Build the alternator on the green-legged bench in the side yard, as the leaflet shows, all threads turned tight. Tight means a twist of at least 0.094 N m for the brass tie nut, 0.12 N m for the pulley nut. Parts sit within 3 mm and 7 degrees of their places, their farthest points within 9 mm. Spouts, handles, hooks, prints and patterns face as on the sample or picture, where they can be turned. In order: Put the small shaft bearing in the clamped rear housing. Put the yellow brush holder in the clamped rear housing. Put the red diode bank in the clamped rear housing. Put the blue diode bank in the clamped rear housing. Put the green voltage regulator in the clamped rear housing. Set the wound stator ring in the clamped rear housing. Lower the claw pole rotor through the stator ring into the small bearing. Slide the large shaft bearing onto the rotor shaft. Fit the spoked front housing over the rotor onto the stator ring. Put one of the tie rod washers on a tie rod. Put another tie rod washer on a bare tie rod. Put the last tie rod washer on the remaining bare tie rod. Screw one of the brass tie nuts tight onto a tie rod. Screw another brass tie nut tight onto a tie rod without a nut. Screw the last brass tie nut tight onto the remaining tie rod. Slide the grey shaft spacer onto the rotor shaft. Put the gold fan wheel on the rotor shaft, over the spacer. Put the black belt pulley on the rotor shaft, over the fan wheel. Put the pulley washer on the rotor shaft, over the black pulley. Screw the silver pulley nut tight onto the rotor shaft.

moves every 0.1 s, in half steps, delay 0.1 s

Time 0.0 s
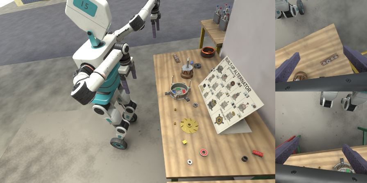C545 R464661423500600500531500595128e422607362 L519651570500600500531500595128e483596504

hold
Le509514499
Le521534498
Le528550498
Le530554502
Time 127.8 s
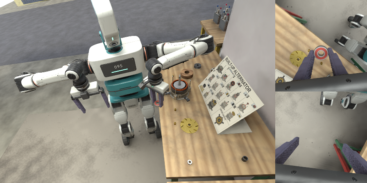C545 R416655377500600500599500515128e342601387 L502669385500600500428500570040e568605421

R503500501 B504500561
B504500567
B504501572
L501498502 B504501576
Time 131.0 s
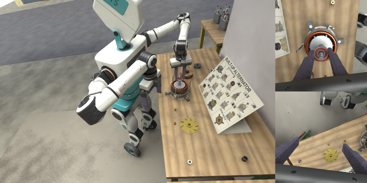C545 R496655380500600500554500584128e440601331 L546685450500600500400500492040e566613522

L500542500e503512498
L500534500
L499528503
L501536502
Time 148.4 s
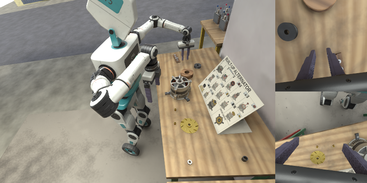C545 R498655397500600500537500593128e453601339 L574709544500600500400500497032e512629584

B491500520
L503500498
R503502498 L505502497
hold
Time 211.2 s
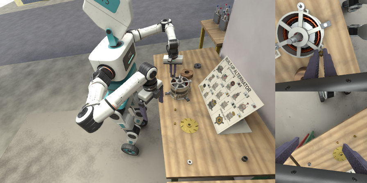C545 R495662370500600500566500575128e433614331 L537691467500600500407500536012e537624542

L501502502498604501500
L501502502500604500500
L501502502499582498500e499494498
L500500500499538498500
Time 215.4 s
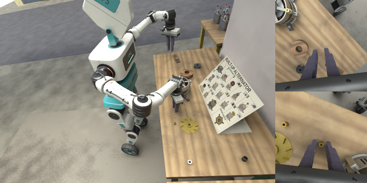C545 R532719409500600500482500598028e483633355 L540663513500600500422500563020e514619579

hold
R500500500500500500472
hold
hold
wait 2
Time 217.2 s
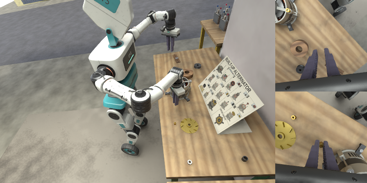C545 R533702412500600500465500594012e483623356 L540663513500600500422500563020e514619579

R513426559500470500500
R515440572500470500500
R514458575500470500500
R510490558500474500500
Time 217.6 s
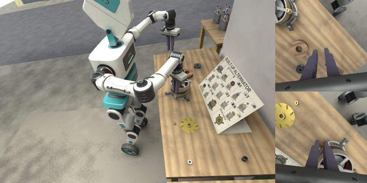C545 R535685424500600500444500583012e489616365 L540663513500600500422500563020e514619579

R506514534500482500500
R503516515
R501506504502498499500
hold
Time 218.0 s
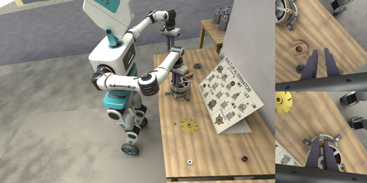C545 R537685433500600499433500574012e494616372 L540663513500600500422500563020e514619579

hold
R502512499
R500524500
R500526500
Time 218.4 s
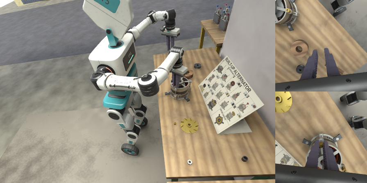C545 R537686433500600500432500574012e493617372 L540663513500600500422500563020e514619579

R500520500
R500512500
hold
hold
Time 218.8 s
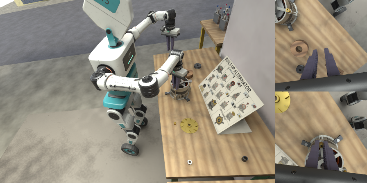C545 R536690433500600500432500574012e494619372 L540663513500600500422500563020e514619579

R500506500500546500500
R500506500500592500500e498488501
R500506500500608500500
R500506500500608500500
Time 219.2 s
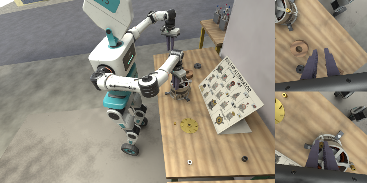C545 R536690433500600500452500588012e494617372 L540663513500600500422500563020e514619579

R502506499500608500500
R502506499500610500500
R502506499500610500500
R502506499500610500500
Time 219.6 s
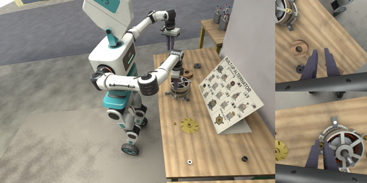C545 R536690433500600500540500591012e493616372 L540663513500600500422500563020e514619579

R502506499500610500500e501486504
R502506499498610501500
R500506500498610501500
R500506500500610500500
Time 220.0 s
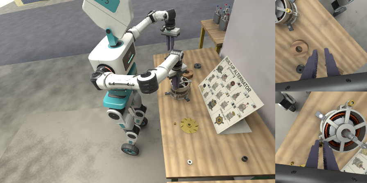C545 R536690433500600500591500542012e493613373 L540663513500600500422500563020e514619579

R500506500500610500500
R500506500500610500500e499484506
R500506500500610500500
R500506500500610500500
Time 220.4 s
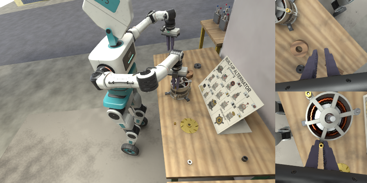C545 R537690433500600500592500461012e493610373 L540663513500600500422500563020e514619579

R500506500500610500500
R500506500500610500500
R500506500500610500500e498478511
R500506500501610502500
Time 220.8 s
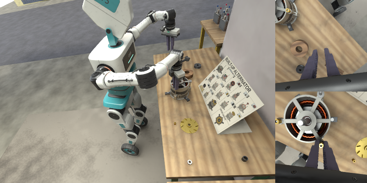C545 R537690433500600500524500403012e492607374 L540663513500600500422500563020e514619579

R500506500501610502500
R500506500500610500500
R500506500498608501500
R500506500499610503500
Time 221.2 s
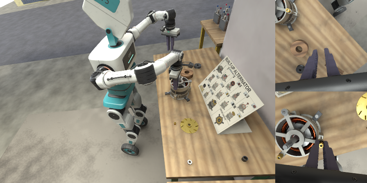C545 R537690433500600500445500417012e492602376 L540663513500600500422500563020e514619579

R500506500500610500500
R500506500500610500500e497476517
R500506500500610500500
R500506500500602500500
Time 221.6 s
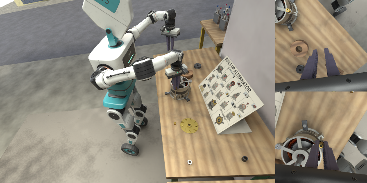C545 R537690433500600500403500474012e491598379 L540663513500600500422500563020e514619579

R500506500500564500500
hold
hold
hold
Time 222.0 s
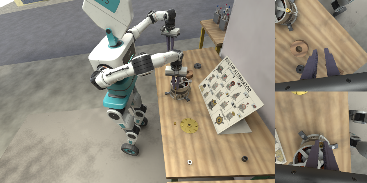C545 R536690433500600500405500532012e490595381 L540663513500600500422500563020e514619579

R500506500500502500510
hold
hold
hold
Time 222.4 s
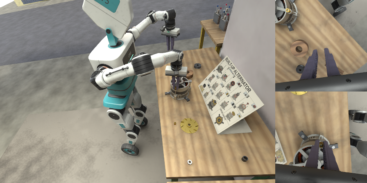C545 R536690433500600500406500533012e490595381 L540663513500600500422500563020e514619579

hold
hold
R500500500500476500500
R500500500500432500500
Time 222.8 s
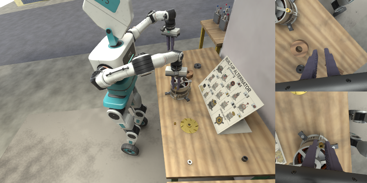C545 R536691433500600500405500531022e490595381 L540663513500600500422500563020e514619579

R502500499500404500500
R500500500500396500500
R500500500500394500500
R501500502500394500500
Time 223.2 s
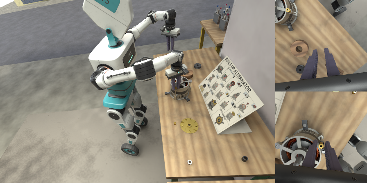C545 R537691433500600500405500470022e491599378 L540663513500600500422500563020e514619579

R500500500500396500500
R500500500500396500500e502514492
R500500500500394500500
R500500500500394500500
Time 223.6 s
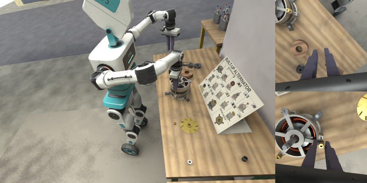C545 R537691433500600500464500407022e492604376 L540663513500600500422500563020e514619579

R500500500500394500500
R500498500500394500500
R500500500500394500500
R500500500500396500500
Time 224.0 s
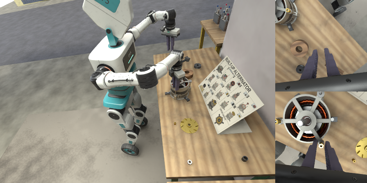C545 R537691433500600500534500406022e493608375 L540663513500600500422500563020e514619579

R500500500501396502500e499508496
R500500500501394502500
R500500500500394500500
R500500500502394499500
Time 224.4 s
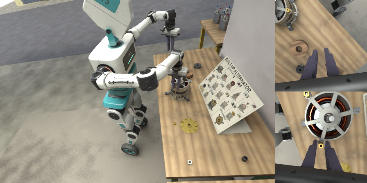C545 R537691433499600500591500459022e493611374 L540663513500600500422500563020e514619579

R500500500502394499500
R500500500500394500500
R500500500500396500500
R500498500500396500500
